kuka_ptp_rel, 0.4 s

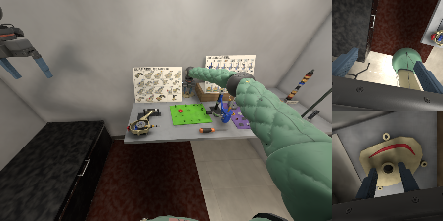R joints 86 19 -110 38 -76 74 -160, 1058 -276 828, 0 0 -100, -5 -100 0, 42. L joints 127 76 -106 113 106 -105 38, 603 499 1233, 0 0 -100, 0 -100 0, 110. Torso joints 657. Base. Head -4 41. Camera 130 -3 1427, 75 -5 -66, -7 -100 0

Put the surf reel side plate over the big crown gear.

R: PTP_REL {A1 -0.37, A2 -0.50, A3 0.09, A4 -1.03, A5 0.18, A6 0.40, A7 -0.50}
R: GRIP(1.8)
